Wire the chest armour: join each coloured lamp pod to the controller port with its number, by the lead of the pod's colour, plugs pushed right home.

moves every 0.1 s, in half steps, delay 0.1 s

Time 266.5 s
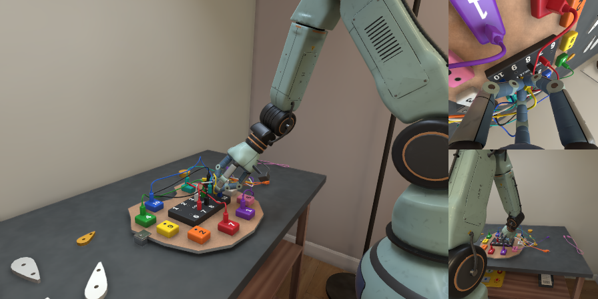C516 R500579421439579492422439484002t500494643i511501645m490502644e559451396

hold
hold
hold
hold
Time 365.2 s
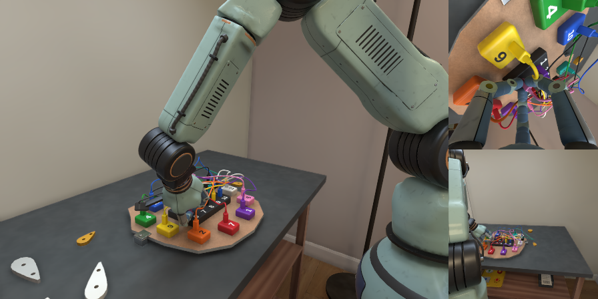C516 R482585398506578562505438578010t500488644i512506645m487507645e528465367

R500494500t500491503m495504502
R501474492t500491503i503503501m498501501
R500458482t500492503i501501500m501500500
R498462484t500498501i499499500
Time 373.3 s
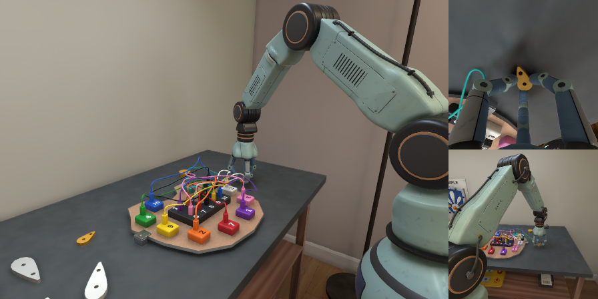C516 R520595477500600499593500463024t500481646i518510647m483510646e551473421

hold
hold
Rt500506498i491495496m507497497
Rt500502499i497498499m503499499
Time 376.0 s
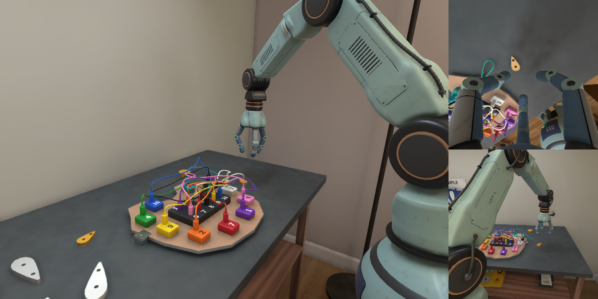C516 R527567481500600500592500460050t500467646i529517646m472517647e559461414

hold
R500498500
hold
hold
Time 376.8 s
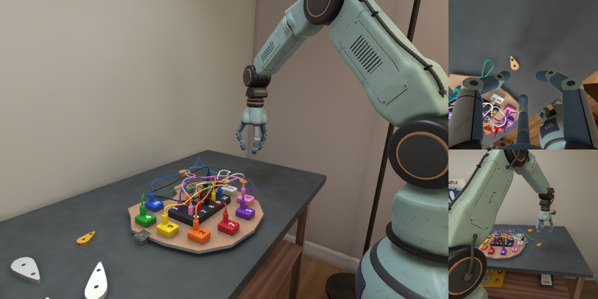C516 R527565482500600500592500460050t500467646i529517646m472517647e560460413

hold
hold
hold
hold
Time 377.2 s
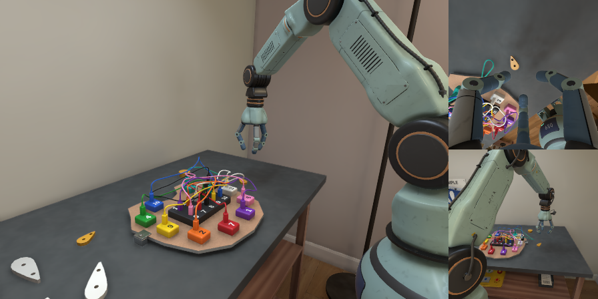C516 R527565482500600500592500460050t500467646i529517646m472517647e560460413

done
